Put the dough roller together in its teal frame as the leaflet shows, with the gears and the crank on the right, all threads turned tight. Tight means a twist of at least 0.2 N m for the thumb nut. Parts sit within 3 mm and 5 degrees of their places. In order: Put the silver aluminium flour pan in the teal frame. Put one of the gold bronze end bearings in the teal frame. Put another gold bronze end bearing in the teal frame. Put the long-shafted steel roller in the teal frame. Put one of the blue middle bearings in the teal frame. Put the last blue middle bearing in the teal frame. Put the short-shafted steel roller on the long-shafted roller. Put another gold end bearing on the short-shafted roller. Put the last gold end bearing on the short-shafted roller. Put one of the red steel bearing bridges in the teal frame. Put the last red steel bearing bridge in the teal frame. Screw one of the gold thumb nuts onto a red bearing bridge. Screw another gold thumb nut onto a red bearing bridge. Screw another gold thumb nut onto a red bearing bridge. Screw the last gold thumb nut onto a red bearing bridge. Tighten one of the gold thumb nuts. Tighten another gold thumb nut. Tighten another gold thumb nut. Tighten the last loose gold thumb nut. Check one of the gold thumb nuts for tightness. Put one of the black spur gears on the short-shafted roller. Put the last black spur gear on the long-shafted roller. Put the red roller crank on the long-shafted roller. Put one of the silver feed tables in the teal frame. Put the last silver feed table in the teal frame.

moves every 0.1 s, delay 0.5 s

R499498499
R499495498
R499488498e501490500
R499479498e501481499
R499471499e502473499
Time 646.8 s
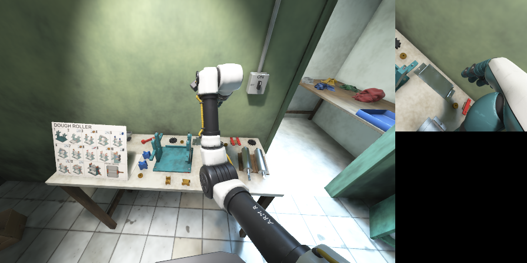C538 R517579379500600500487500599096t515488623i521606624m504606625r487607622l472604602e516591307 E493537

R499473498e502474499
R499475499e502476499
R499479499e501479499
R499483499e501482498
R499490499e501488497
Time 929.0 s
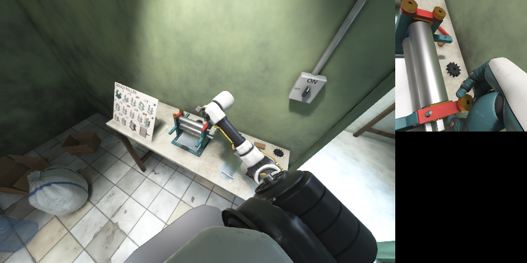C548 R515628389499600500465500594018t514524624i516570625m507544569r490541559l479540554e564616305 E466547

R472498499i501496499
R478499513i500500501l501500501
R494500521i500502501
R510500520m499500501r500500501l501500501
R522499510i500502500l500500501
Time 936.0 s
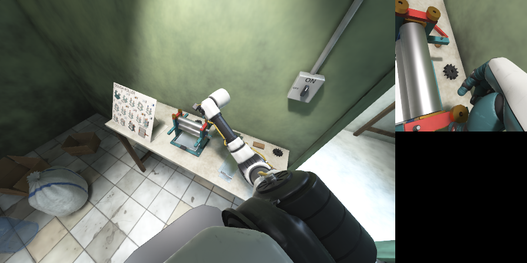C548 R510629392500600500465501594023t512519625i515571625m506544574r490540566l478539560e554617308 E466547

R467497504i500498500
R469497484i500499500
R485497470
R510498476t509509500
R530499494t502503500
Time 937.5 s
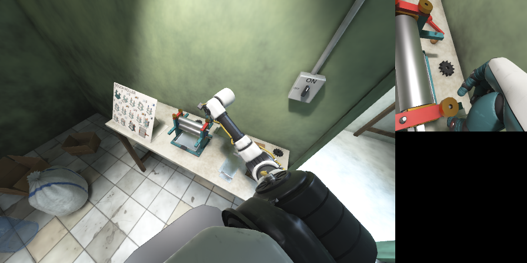C548 R516629393500600499465501594019t513523625i515571625m506544574r490540566l478539560e561614308 E466547

hold
R505479498499504500500t500498500i500502500
R513464497497508501500
R526473495495513501500
R536495493494517500500
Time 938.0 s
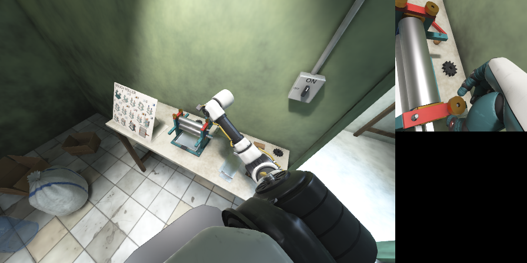C548 R515629392500600500465501594019t515523625i515571625m506544574r490540566l478539560e561615307 E466547

R539510492494519500500
R536514492495519500500
R533515492496519500500
R532516493496519499500
R531517494497519499500
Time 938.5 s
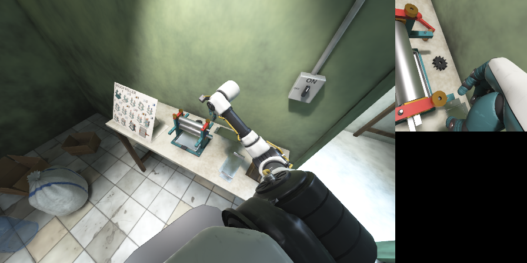C548 R523621391499600495478505597022t515521625i515572625m506544574r490540566l478539560e567609311 E466547

R531518494498520499500
R530519493499520498500
R530519493499520498500
R531520493500520498500
R531520493501520497500
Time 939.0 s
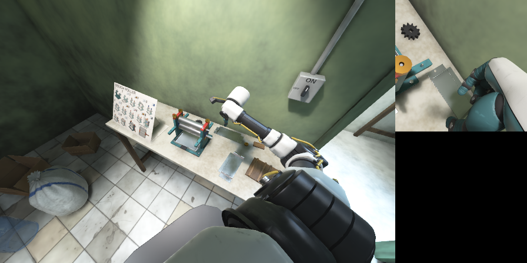C548 R541629387496599487512513598022t515521625i515572625m506544574r490540566l478539560e587597306 E466547

R531521493502519497500
R532523492503519497500
R534524492504519496500
R535527491504519496500
R536532491505518496500
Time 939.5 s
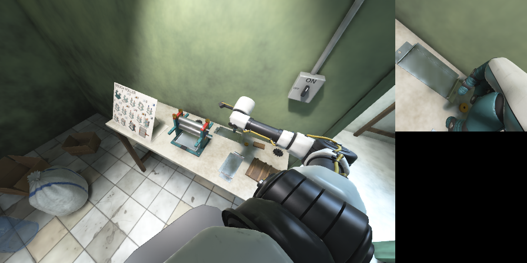C548 R557640384494599488546513588022t515521625i515572625m506544574r490540566l478539560e597587303 E466547

R534534491506516496500
R522523493504510497500
hold
hold
R498498500
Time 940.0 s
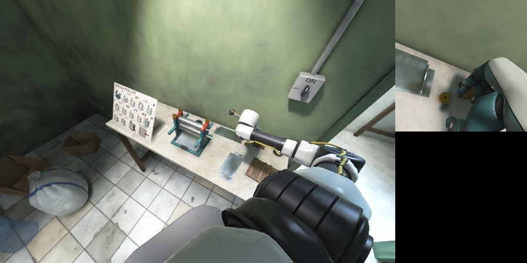C548 R575653381497600495573505568022t515521625i515572625m506544574r490540566l478539560e599588298 E466547

hold
R499504506500497500500
R497513515500490500500
R496521517500487500500
R496523513500489500500
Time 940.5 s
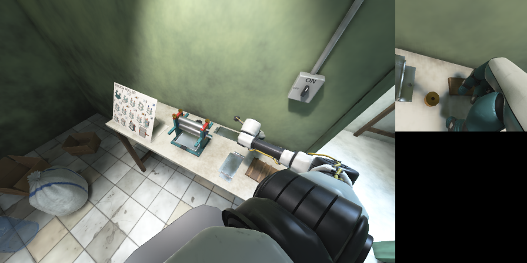C548 R582661379500600500581500559022t515521625i515573625m506544574r490540566l478539560e598596292 E466547

R497523507501493500500
R498522502
R499517499
R499507499500499499500
hold
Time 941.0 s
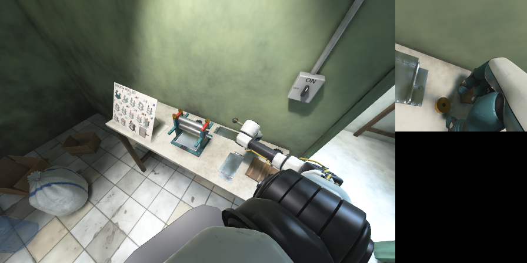C548 R582668384500600499573501568022t515521625i515573625m506544574r490540566l478539560e592603292 E466547

R499498500500500500500
hold
Rt501506500i500495500
hold
Rt500506500
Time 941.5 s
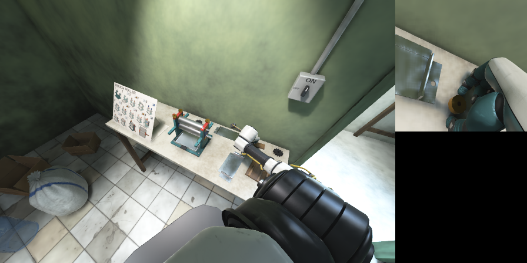C548 R581676386500600500569500572022t515521625i515573625m506544574r490540566l478539560e585611290 E466547

Rt500505500i500495500
Rt500505500i500495500
Rt500505500i500497500
Rt500503499i500496499
Rt501507498i501492498m500500498r500500498l501500498
Rt501511496i502488496m500500497r500500497
Rm500500497l501500497
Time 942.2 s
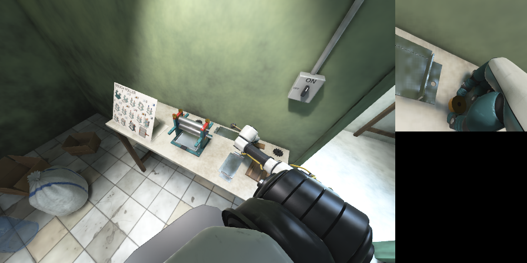C548 R581676386500600500570500572013t515528625i515568626m506544574r490540566l478539560e585611290 E466547

Rt501513497i501488497m500500497r500500497
Rt501513497m500500497r500500497l501500498
Rm500500497r500500497l500500498
hold
Rm500500497r500500497l500500498
hold
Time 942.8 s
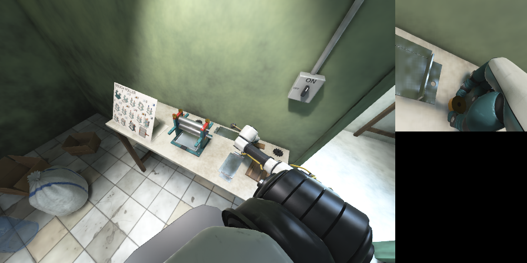C548 R581676386500600500570500572010t515529624i516565625m506544571r490540564l479540558e585611290 E466547

R500493500m500500497r500501497l500501498
R500482500
R497473500500499500500m500501498l500501498
R492470501500496500500m500501498r499501498
R484467504500492499500
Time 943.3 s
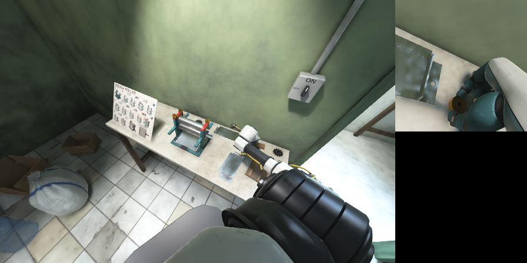C548 R581676386500600500570500572010t515530624i515566626m506544567r490540560l479540554e585611290 E466547

R474462507500487499500
R466459508500484500500t500512497r500502499l500501499
R460459507500481500500
R458460505500480500500
R457462503499480500500
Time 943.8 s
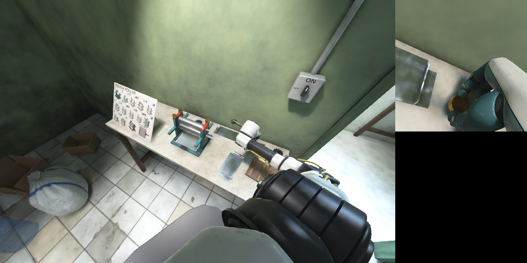C548 R579666386500600500567500574010t515530624i515566626m506545563r490541557l478541552e591605292 E466547

R457464501499480500500
R457465499500480500500
R456465497500480500500
R455467495500480500500
R453468494500479500500
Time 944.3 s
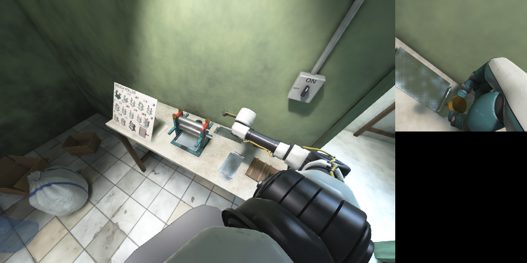C548 R561646389501600501541499591010t515530625i515566626m506545563r490543555l478542551e595595297 E466547

R451469492500480500500
R450470489499481500500
R448473486499481500500
R449481484500483501500
R453493482500485501500
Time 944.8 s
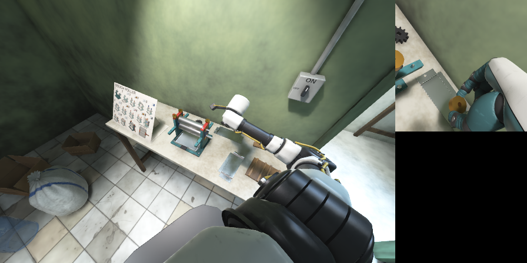C548 R539629388501600500506499600010t514530625i515566626m506545563r490543555l478542551e590597302 E466547

R465507485500489500500
R482519491500493500500
R494520496
hold
R500501499
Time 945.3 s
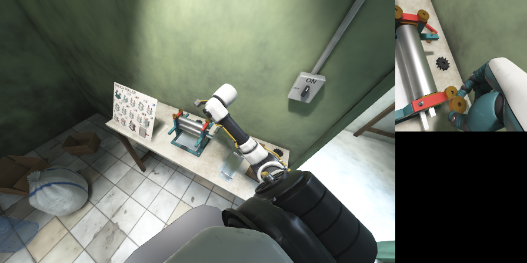C548 R514617381500600500474500596010t514530625i515566626m506545563r490543555l478542551e565613307 E466547

hold
hold
hold
hold
R499499499
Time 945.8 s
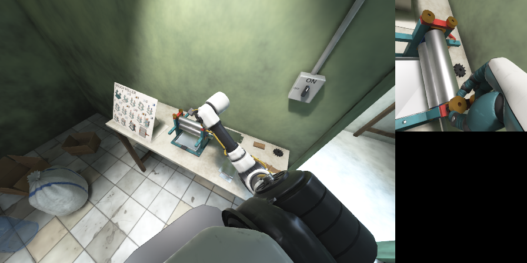C548 R507624378500600500465500594010t514530625i515566626m506545563r490543555l478542551e554621302 E466547

R498501498
R498502498
R498502498
R499502499
R500502500
R500502500
R499502499
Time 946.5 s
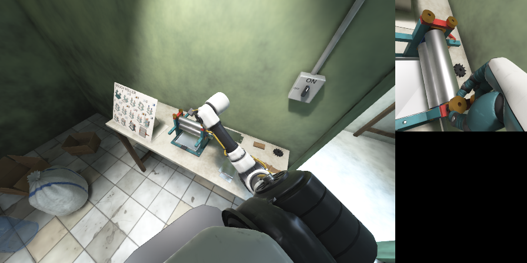C548 R507624378500600500465500594010t514530625i515566626m506545563r490543555l478542551e554621302 E466547

R499503499
R499496500
hold
hold
R499498499
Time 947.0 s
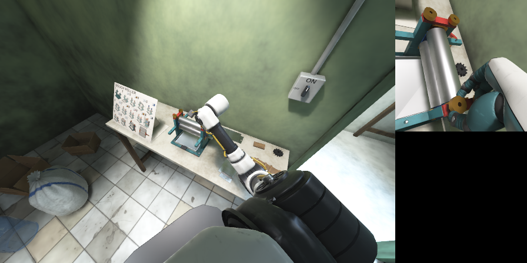C548 R507626378500600500465500594010t514530625i515566625m506545563r490543555l478542551e554622301 E466547

hold
hold
R499498499
R499497499
R499497499501500499500
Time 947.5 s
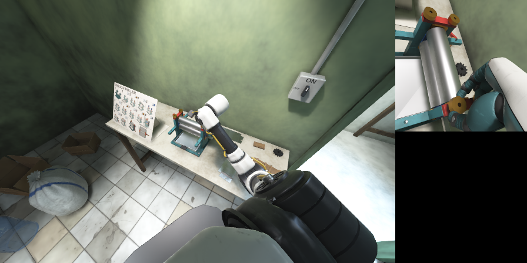C548 R507626378500600500465500594011t514530625i515566625m506545563r490543555l478542551e554622301 E466547

R499499499t502512497
hold
R499500498
R499500498
hold
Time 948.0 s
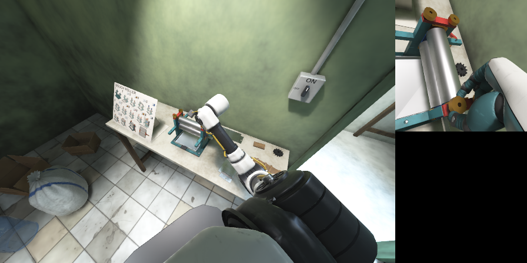C548 R507626378500600500465500594011t514530625i515566625m506545563r490543555l478542551e554622301 E466547

R499499498
R499499498
R499500499
R499501499
R499501499
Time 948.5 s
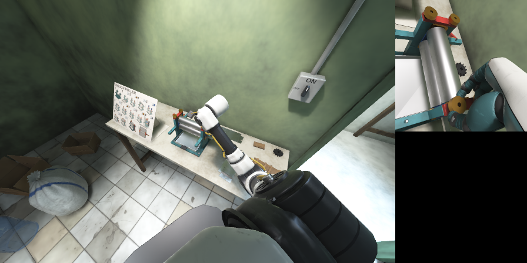C548 R507626378501600501465500594011t515530625i515566625m506545563r490543555l478542551e553622300 E466547

R499501500
R499501500
hold
hold
R500499500t501506499i501494499
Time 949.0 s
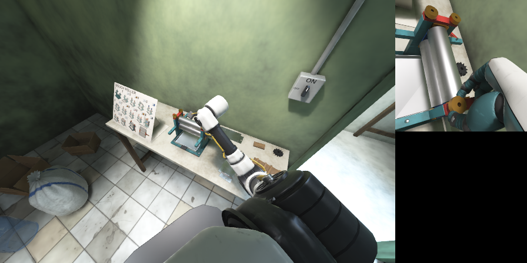C548 R507627378501600501465500594011t515530625i515566625m506545563r490543555l478542551e553623300 E466547

R500499500499500501500t500499500i500499500
R501500496t500498500i500502500
R503500492t500496500i500504500
R512499490t500494500i500505500m500500502r500499502l500499501
R519499490i500502499m500499507r500496504l501497503
R516499484t500498500m500498507r500499505l500499504
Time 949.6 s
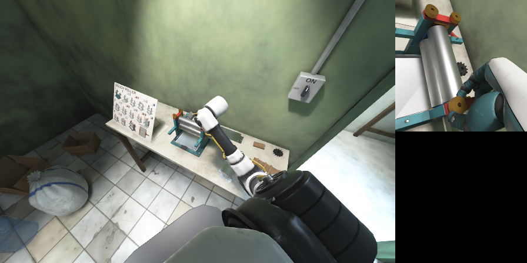C548 R507628378501600501465499594011t515529625i515565625m506545563r490543555l478542551e554623300 E466547

R505498477i501494499m500499507r500499503l501499503
R489498479m500500505r500500506l501500506
R476498486t500500499i502493499m500500502
R470498499m500500502r500500504
R476499513m500500502r500500502
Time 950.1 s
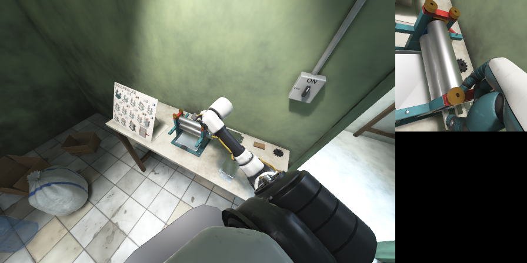C548 R512628375500600500465500594023t515523625i514577626m506544565r490542557l478541552e566619298 E466547

R493500521i500503501
R510500521i500501501
R522499511i499501501
R526498498
R517498483i499496500
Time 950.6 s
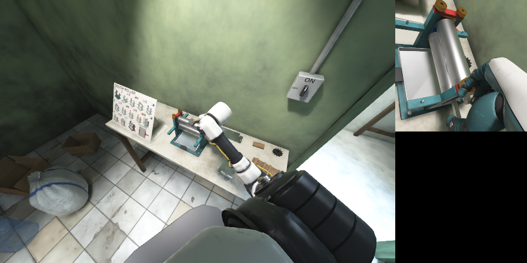C547 R507628369500600500466500594017t515523624i516568624m506543572r490540565l479539559e555625295 E466547

R503498475i500494499
R487498478
R476498486i501494499
R472499501i501497500
R479500514i500501500
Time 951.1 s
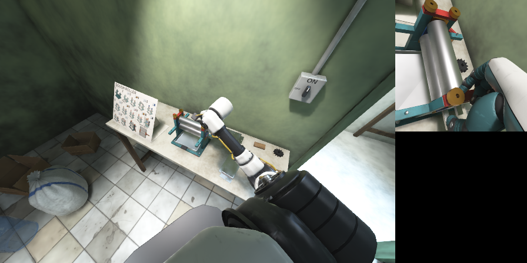C548 R512628376500600500465500594021t515523624i515575626m506543574r490540566l479540559e566619299 E466547

R495500521i500502500
R510499520i500503500
R521499510i499504501
R527499498i498502501
R518498484
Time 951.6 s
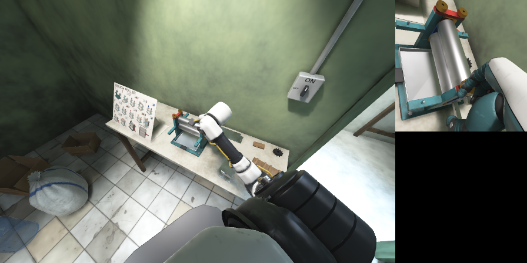C547 R507628369500600500466500594017t515523624i515567625m506543574r490540566l479540559e556625295 E466547

R504498476i500495499
R487498478i500495499
R476498486i501494499
R472499500i501497500
R478500513i500501500
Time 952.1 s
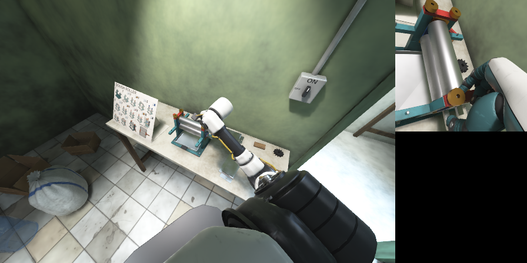C548 R512629376500600500465500594021t515523624i515575626m506543574r490540566l479540559e566619298 E466547

R494500521i500502500
R510500521i500503500
R522499510
R527499498i498502501
R518498484
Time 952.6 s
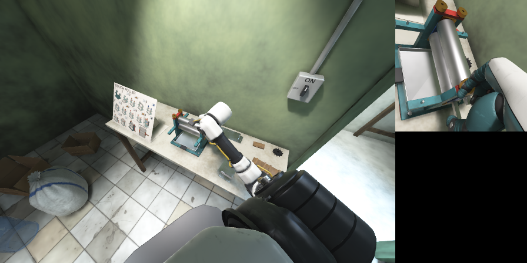C547 R507628369500600500466499594017t515523624i515567625m506543574r490540566l479540559e557625295 E466547

R504498476i500494500
R488498478
R476499486i501494499
R472499500i501497499
R478500513
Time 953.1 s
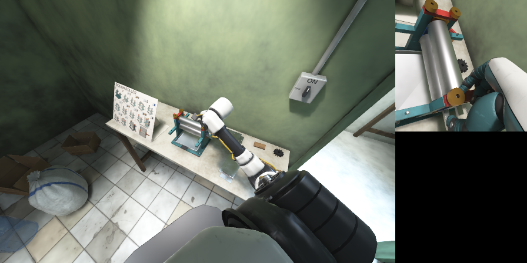C548 R512629376500600500465500594021t515523624i515575626m506543574r490540566l479540559e566619298 E466547

R494500521i500502500
R510500521i500503501
R522499511i499505501
R528499499i498504500
R519498484
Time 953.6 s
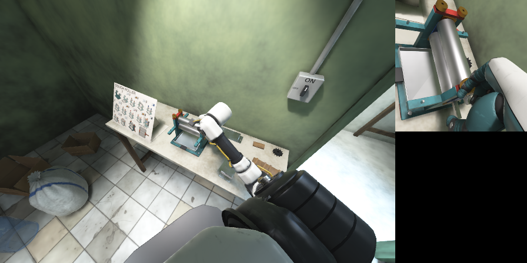C547 R507628369500600500466499594017t515523624i515567625m506543574r490540566l479540559e557625295 E466547

R506498476i499495499
R497498481i500497500
Ri500497500
Ri501498500
hold
